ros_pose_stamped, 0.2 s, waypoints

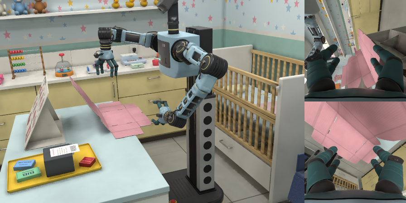R 445 -44 1084, 5 -2 -100, 64 -76 5, 82, tips 19 -49 131, 19 49 131, -19 49 131, -19 -48 131. L 237 202 902, 12 -98 -13, 17 15 -97, 81, tips 18 49 131, 19 -49 131, -19 -49 131, -19 48 131. Base. Camera 701 1657 1481, -27 -91 -32, -95 31 -5
right_pose: {position: {x: 0.4450, y: -0.0438, z: 1.0843}, orientation: {x: 0.939, y: 0.343, z: 0.021, w: 0.017}}
right_gripper: {position: 0.0816}
right_thumb: {thumb_x: 0.0186, thumb_y: -0.0489, thumb_z: 0.1309}
right_index: {index_x: 0.0186, index_y: 0.0489, index_z: 0.1313}
right_middle: {middle_x: -0.0186, middle_y: 0.0489, middle_z: 0.1311}
right_ring: {ring_x: -0.0186, ring_y: -0.0485, ring_z: 0.1311}
left_pose: {position: {x: 0.2373, y: 0.2019, z: 0.9025}, orientation: {x: 0.027, y: 0.750, z: -0.653, w: 0.103}}
left_gripper: {position: 0.0812}
left_thumb: {thumb_x: 0.0184, thumb_y: 0.0486, thumb_z: 0.1310}
left_index: {index_x: 0.0186, index_y: -0.0487, index_z: 0.1309}
left_middle: {middle_x: -0.0186, middle_y: -0.0485, middle_z: 0.1308}
left_ring: {ring_x: -0.0186, ring_y: 0.0484, ring_z: 0.1312}
base: {forward: 0.0000, left: 0.0000, turn_left: 0.000}

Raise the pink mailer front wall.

right_pose: {position: {x: 0.4168, y: -0.0516, z: 1.0439}, orientation: {x: 0.989, y: 0.149, z: 0.008, w: 0.005}}
right_gripper: {position: 0.0819}
right_thumb: {thumb_x: 0.0186, thumb_y: -0.0487, thumb_z: 0.1309}
right_index: {index_x: 0.0186, index_y: 0.0488, index_z: 0.1313}
right_middle: {middle_x: -0.0186, middle_y: 0.0491, middle_z: 0.1314}
left_pose: {position: {x: 0.2076, y: 0.1742, z: 0.8846}, orientation: {x: -0.063, y: 0.726, z: -0.681, w: 0.071}}
left_gripper: {position: 0.0813}
left_thumb: {thumb_x: 0.0184, thumb_y: 0.0488, thumb_z: 0.1310}
left_index: {index_x: 0.0186, index_y: -0.0491, index_z: 0.1308}
left_middle: {middle_x: -0.0186, middle_y: -0.0489, middle_z: 0.1308}
left_ring: {ring_x: -0.0186, ring_y: 0.0487, ring_z: 0.1312}
base: {forward: -0.0001, left: 0.0001, turn_left: 0.000}
